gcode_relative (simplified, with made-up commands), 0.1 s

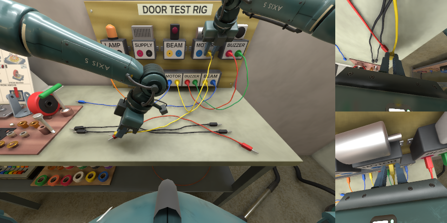R 671 -186 212, 57 0 -82, 0 -100 0, 24. L 355 152 48, -6 57 -82, -99 -12 -1, 11. Base. Head 0 40. Camera 115 0 334, 77 0 -64, 0 -100 0

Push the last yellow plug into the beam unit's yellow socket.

T1 G91 G1 X-1.0 Y-0.3 Z1.0 A0.0 B0.0 C0.0 S25.4
T2 G91 G1 X6.4 Y-4.5 Z14.3 A-0.1 B-0.9 C-4.0 S0.1
